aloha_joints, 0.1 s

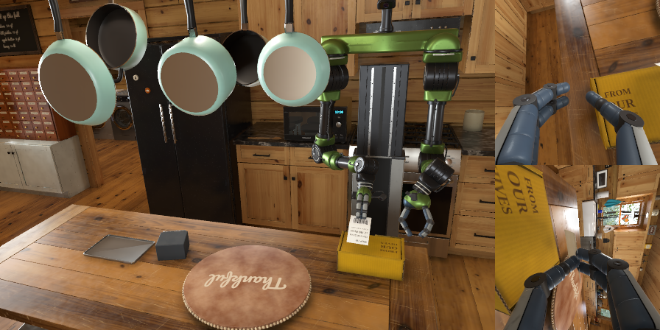R joints -39 -14 117 -20 -78 39, 475 -39 1106, 95 -1 -30, 30 0 95, 0, tips 0 -5 144, 12 6 146, -12 6 146. L joints -1 -4 114 37 -88 67, 528 150 1094, 61 0 -79, -24 -95 -19, 23, tips 0 21 145, 12 -20 147, -12 -20 147. Torso joints 826. Base. Camera 1799 30 1818, -87 -34 -35, -34 94 -7
[-0.025, -0.064, 1.991, 0.644, -1.528, 1.176, 0.19, 0.000, 0.021, 0.145, 0.012, -0.020, 0.147, -0.012, -0.020, 0.147, -0.678, -0.252, 2.043, -0.344, -1.356, 0.685, 0.00, 0.000, -0.005, 0.144, 0.012, 0.006, 0.146, -0.012, 0.006, 0.146, 0.826, 0.000, 0.000, 0.000]

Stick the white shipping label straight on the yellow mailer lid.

[-0.031, -0.065, 1.993, 0.640, -1.526, 1.181, 0.19, 0.000, 0.021, 0.145, 0.012, -0.020, 0.147, -0.012, -0.020, 0.147, -0.673, -0.256, 2.047, -0.340, -1.353, 0.681, 0.00, 0.000, 0.014, 0.133, 0.012, -0.012, 0.137, -0.012, -0.012, 0.136, 0.826, 0.001, 0.010, 0.000]
